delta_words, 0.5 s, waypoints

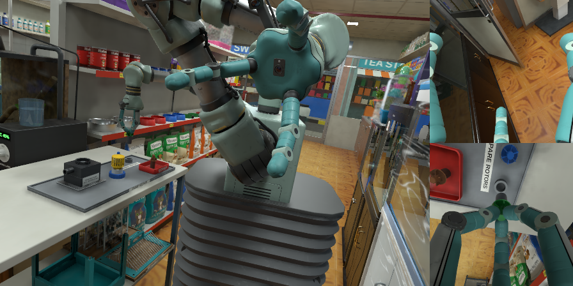R -322 278 1197, 0 100 0, -76 0 65, 6, tips 0 -11 145, 10 5 145, -9 5 145. L 29 13 280, -51 34 -79, -84 0 54, 142, tips 0 82 147, 71 -41 147, -71 -41 147. Base. Camera 433, 3 23 97, 99 -14 0

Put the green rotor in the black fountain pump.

R left 29 up 15 near 107 tipaway 0 close 6t500513492i484491489m517489487 L near 1 B500500500
